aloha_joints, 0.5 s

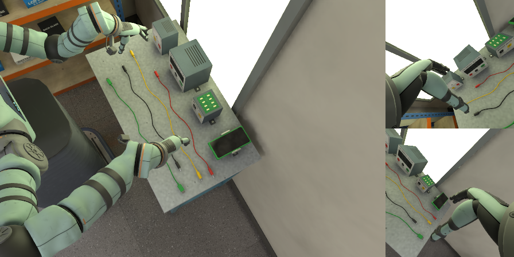R joints 22 137 -29 129 112 -30 40, 375 -400 1135, 0 1 -100, 100 0 0, 81, tips 13 -10 103, 18 89 104, 3 90 105. L joints 56 -11 -17 101 63 -164 104, 483 -25 1106, 0 1 -100, -100 0 0, 81, tips 13 10 103, 18 -89 104, 3 -89 105. Torso joints 310. Base. Camera 246 -569 1971, 25 21 -94, 81 -58 9
[0.978, -0.196, -0.299, 1.754, 1.097, -2.857, 1.812, 1.00, 0.013, 0.010, 0.103, 0.018, -0.089, 0.104, 0.003, -0.089, 0.105, 0.377, 2.399, -0.514, 2.259, 1.956, -0.523, 0.703, 1.00, 0.013, -0.010, 0.103, 0.018, 0.089, 0.104, 0.003, 0.090, 0.105, 0.310, 0.000, 0.000, 0.000]

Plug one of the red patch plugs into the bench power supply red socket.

[0.967, -0.183, -0.286, 1.772, 1.107, -2.856, 1.800, 1.00, 0.013, 0.010, 0.103, 0.018, -0.089, 0.104, 0.003, -0.089, 0.105, 0.346, 2.411, -0.464, 2.267, 1.941, -0.532, 0.750, 1.00, 0.013, -0.010, 0.103, 0.018, 0.089, 0.104, 0.003, 0.090, 0.105, 0.310, -0.012, -0.077, -0.111]
